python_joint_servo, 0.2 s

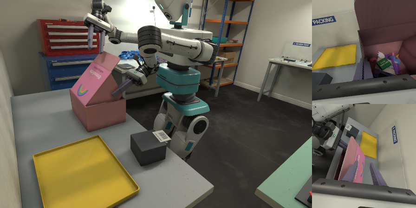R joints 87 38 -54 98 -80 83 -46, 500 -51 364, 22 63 -75, 90 18 40, 47. L joints 102 8 -120 132 -141 107 139, 448 81 170, 85 16 -49, 19 -98 0, 2. Torso joints 365. Base. Camera 649 922 519, -42 -81 -42, -90 43 6
right.servo_j([1.521, 0.661, -0.943, 1.714, -1.398, 1.453, -0.810])
right.gripper.move(0.047)
left.servo_j([1.787, 0.140, -2.095, 2.303, -2.455, 1.863, 2.423])
left.gripper.move(0.002)
torso.move(0.365)
base.move(0.000, 0.000, 0.000)

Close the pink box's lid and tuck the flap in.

right.servo_j([1.510, 0.673, -0.942, 1.737, -1.400, 1.445, -0.802])
left.servo_j([1.787, 0.143, -2.094, 2.302, -2.455, 1.859, 2.423])
left.gripper.move(0.000)
